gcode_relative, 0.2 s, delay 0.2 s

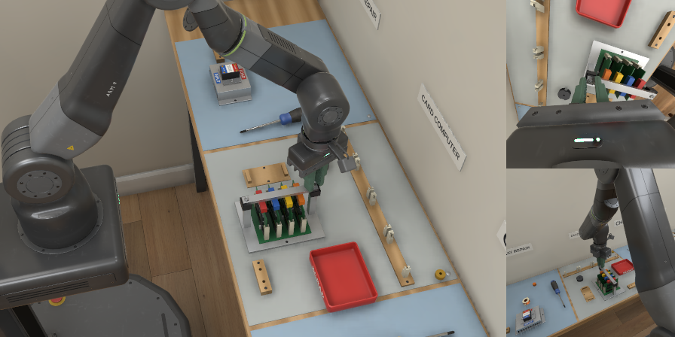R 563 -47 111, 0 0 -100, -93 -37 0, 15. Base. Camera 255 -790 1121, 15 62 -77, 97 -24 0

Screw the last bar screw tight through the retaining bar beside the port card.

G91 G1 X-0.3 Y-0.7 Z0.4 A-0.4 B0.2 C24.0 S15.4
